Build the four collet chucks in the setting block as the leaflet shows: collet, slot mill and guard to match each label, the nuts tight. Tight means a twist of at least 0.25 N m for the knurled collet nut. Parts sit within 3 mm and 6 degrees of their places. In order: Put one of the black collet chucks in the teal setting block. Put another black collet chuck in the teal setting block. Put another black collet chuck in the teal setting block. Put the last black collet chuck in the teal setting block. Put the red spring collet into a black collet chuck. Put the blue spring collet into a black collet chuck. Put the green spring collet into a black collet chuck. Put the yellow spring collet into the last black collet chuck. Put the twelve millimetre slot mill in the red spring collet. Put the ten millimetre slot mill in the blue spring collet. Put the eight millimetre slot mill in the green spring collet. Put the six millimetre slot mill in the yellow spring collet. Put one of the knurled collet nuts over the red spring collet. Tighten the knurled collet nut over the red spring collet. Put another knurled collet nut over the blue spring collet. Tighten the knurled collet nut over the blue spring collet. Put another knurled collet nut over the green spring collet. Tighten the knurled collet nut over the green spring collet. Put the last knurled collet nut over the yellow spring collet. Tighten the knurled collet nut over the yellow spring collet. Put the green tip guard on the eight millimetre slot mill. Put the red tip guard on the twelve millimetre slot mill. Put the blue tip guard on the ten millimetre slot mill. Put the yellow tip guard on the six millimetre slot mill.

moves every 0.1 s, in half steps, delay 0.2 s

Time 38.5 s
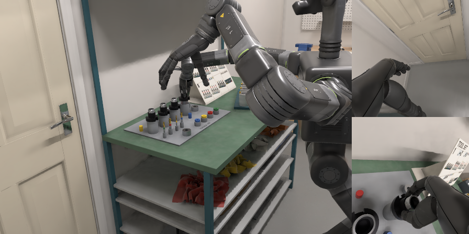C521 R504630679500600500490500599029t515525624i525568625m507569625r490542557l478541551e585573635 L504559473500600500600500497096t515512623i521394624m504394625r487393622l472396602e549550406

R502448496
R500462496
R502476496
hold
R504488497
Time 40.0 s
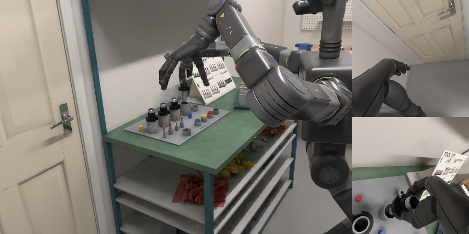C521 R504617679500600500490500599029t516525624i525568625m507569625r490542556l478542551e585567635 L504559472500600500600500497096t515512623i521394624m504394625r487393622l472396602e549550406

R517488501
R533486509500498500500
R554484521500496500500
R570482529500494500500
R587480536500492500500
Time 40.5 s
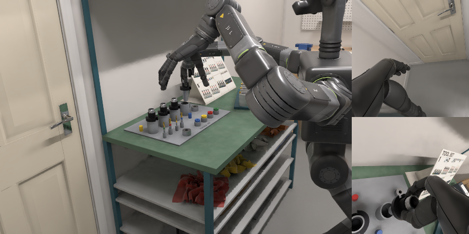C521 R508617680500600500489500599029t516525624i525568625m507569625r490542556l478542551e588566637 L503559472500600500600500497096t515512623i521394624m504394625r487393622l472396602e549550406

R597480539500490500500
R602480541500488500500
R602480541500486500500
R602480541500484500500
R602480541500484500500
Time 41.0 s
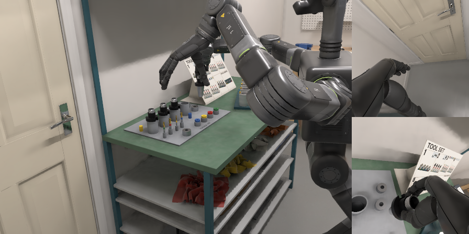C521 R530615691500600500481500598029t516525624i525568625m507569625r490542556l478542551e611566648 L504559473500600500600500497096t515512623i521394624m504394625r487393622l472396602e549550406

R602480541500484500500
R602480542500484500500
R602480542500484500500
R602478542502486501500
R602480542502486501500
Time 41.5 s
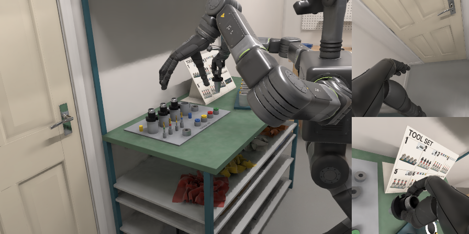C521 R556612702500600500467500594029t516525624i525568625m507569625r490542556l478542551e636570651 L504559473500600500600500497096t515512623i521394624m504394625r487393622l472396602e549550406

R601480543500486500500
R601480543500486500500t505538484i496479493m498480491r500501500
R599480542500488500500
R595482538500490500500e543522485
R584482533500492500500e531520486
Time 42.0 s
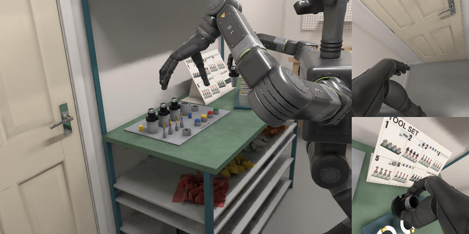C521 R581610714500600501456499590029t517525624i524568625m505568625r490542556l478542551e655576648 L504559473500600500600500497096t515512623i521394624m504394625r487393622l472396602e549550406

R564490524t503538483m501482492
R542496515
R521504508500498500500
R506502501t501538484
R501498498
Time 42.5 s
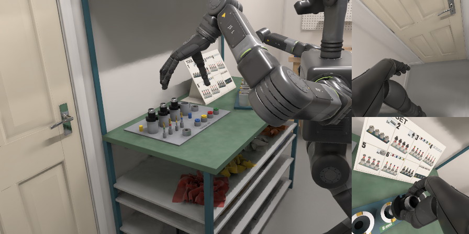C521 R598610722500600500452499588028t518525624i523568626m505568625r490543556l478542551e663580645 L504559472500600500600500497096t515512623i521394624m504394625r487393622l472396602e549550405

hold
hold
hold
hold
hold
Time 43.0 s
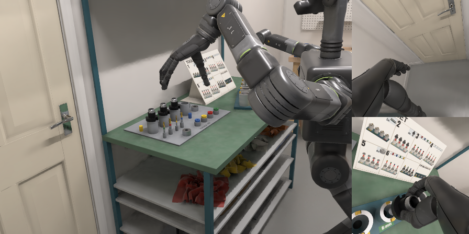C521 R599612722499600500451499587028t517525624i523568626m505568625r490543556l478542551e664580645 L504559472500600500600500497096t515512623i521394624m504394625r487393622l472396602e549550405

R495488496t500538484
hold
hold
R499490497
hold
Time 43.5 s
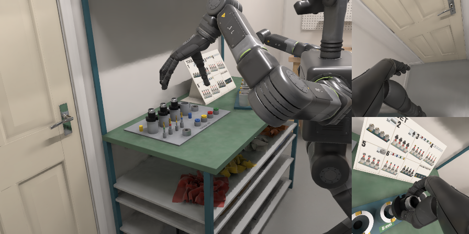C521 R598611722499600500451499587028t515525624i523568626m505569626r490543556l478542551e664580645 L504559472500600500600500497096t515512623i521394624m504394625r487393622l472396602e549550406

hold
R498498495
R498510495503500499500
R498520495
R499528497502500501500
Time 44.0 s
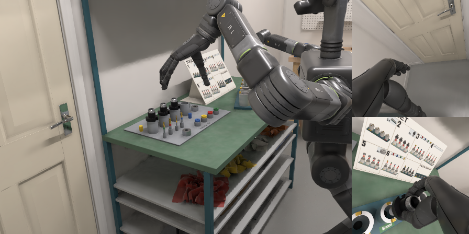C521 R598613722499600500451499587028t514525624i523568626m505569626r490543556l478542551e664580645 L504559472500600500600500497096t515512623i521394624m504394625r487393622l472396602e549550406

R499544497502500501500
R499558497
R500556496502500501500e507510494
R500544496
R499526497
